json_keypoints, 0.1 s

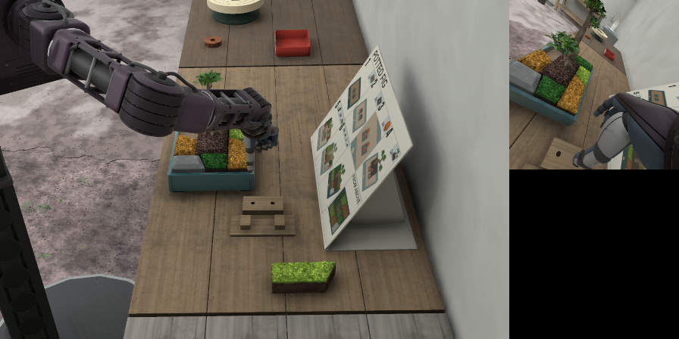R 419 -309 128, -5 -1 -100, 70 71 -4, 44, tips 13 0 104, 12 77 105, 5 37 62, -9 34 55, -18 33 50. Base. Camera -154 -1326 957, 39 70 -59, 86 -50 -2
{"arm": {"points": [424.8, -307.7, 247.6, 396.4, -331.7, 129.1, 441.1, -286.0, 126.4], "thumb": [12.5, 0.4, 104.5], "index": [12.5, 77.2, 105.4], "middle": [5.3, 36.8, 62.1], "ring": [-8.6, 34.0, 55.2], "little": [-18.1, 32.5, 50.0]}, "base": [0.0, 0.0, 0.000]}

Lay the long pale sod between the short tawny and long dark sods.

{"arm": {"points": [408.7, -344.3, 248.0, 400.8, -387.2, 131.8, 446.6, -342.7, 129.8], "thumb": [12.5, 0.5, 104.5], "index": [12.5, 77.4, 105.3], "middle": [5.4, 36.3, 61.4], "ring": [-8.8, 33.8, 54.9], "little": [-17.4, 32.7, 49.3]}, "base": [-0.1, 0.1, 0.000]}
